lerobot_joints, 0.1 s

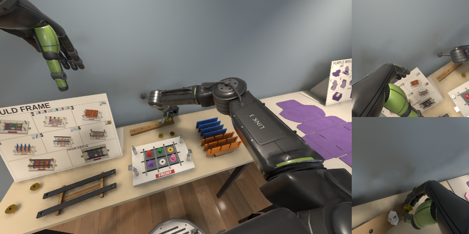R joints 94 13 -116 65 68 -78 108, 628 -142 44, -1 0 -100, 66 -75 -1, 19, tips 15 30 125, 24 62 126, 6 65 126, -10 40 66, -21 39 59. L joints 125 36 -77 100 90 -102 64, 443 128 424, 0 0 -100, -100 0 0, 96, tips 15 12 123, 21 -106 124, 4 -106 125, -13 -107 122, -28 -104 102. Torso joints 350. Base. Camera 103 -24 545, 70 -22 -68, -29 -96 0
{"right_j1.pos": 93.9, "right_j2.pos": 12.6, "right_j3.pos": -115.7, "right_j4.pos": 65.2, "right_j5.pos": 67.8, "right_j6.pos": -78.3, "right_j7.pos": 108.5, "right_grip.pos": 20, "right_thumb_x.pos": 15.1, "right_thumb_y.pos": 29.8, "right_thumb_z.pos": 124.7, "right_index_x.pos": 24.1, "right_index_y.pos": 62.1, "right_index_z.pos": 126.0, "right_middle_x.pos": 5.8, "right_middle_y.pos": 65.1, "right_middle_z.pos": 125.5, "right_ring_x.pos": -10.1, "right_ring_y.pos": 40.2, "right_ring_z.pos": 66.0, "right_little_x.pos": -21.3, "right_little_y.pos": 38.7, "right_little_z.pos": 59.5, "left_j1.pos": 124.6, "left_j2.pos": 36.1, "left_j3.pos": -76.5, "left_j4.pos": 100.0, "left_j5.pos": 90.2, "left_j6.pos": -102.3, "left_j7.pos": 63.8, "left_grip.pos": 100, "left_thumb_x.pos": 15.1, "left_thumb_y.pos": 12.0, "left_thumb_z.pos": 123.1, "left_index_x.pos": 21.1, "left_index_y.pos": -105.7, "left_index_z.pos": 124.2, "left_middle_x.pos": 4.0, "left_middle_y.pos": -106.2, "left_middle_z.pos": 125.3, "left_ring_x.pos": -12.5, "left_ring_y.pos": -106.9, "left_ring_z.pos": 121.5, "left_little_x.pos": -28.1, "left_little_y.pos": -104.4, "left_little_z.pos": 102.2, "t1.pos": 349.9, "forward.pos": 0.0, "left.pos": 0.0, "turn_left.pos": 0.0}

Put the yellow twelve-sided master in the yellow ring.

{"right_j1.pos": 93.9, "right_j2.pos": 12.6, "right_j3.pos": -115.7, "right_j4.pos": 65.2, "right_j5.pos": 67.8, "right_j6.pos": -78.3, "right_j7.pos": 108.4, "right_grip.pos": 1, "right_thumb_x.pos": 15.1, "right_thumb_y.pos": 33.9, "right_thumb_z.pos": 124.6, "right_index_x.pos": 24.0, "right_index_y.pos": 56.4, "right_index_z.pos": 125.9, "right_middle_x.pos": 6.4, "right_middle_y.pos": 62.0, "right_middle_z.pos": 125.0, "right_ring_x.pos": -10.2, "right_ring_y.pos": 40.4, "right_ring_z.pos": 65.7, "right_little_x.pos": -21.0, "right_little_y.pos": 38.8, "right_little_z.pos": 59.1, "left_j1.pos": 124.6, "left_j2.pos": 36.1, "left_j3.pos": -76.5, "left_j4.pos": 100.0, "left_j5.pos": 90.2, "left_j6.pos": -102.3, "left_j7.pos": 63.8, "left_grip.pos": 100, "left_thumb_x.pos": 15.1, "left_thumb_y.pos": 12.0, "left_thumb_z.pos": 123.1, "left_index_x.pos": 21.1, "left_index_y.pos": -105.7, "left_index_z.pos": 124.2, "left_middle_x.pos": 4.0, "left_middle_y.pos": -106.2, "left_middle_z.pos": 125.3, "left_ring_x.pos": -12.5, "left_ring_y.pos": -106.9, "left_ring_z.pos": 121.5, "left_little_x.pos": -28.1, "left_little_y.pos": -104.4, "left_little_z.pos": 102.2, "t1.pos": 349.9, "forward.pos": 0.0, "left.pos": -0.1, "turn_left.pos": 0.0}
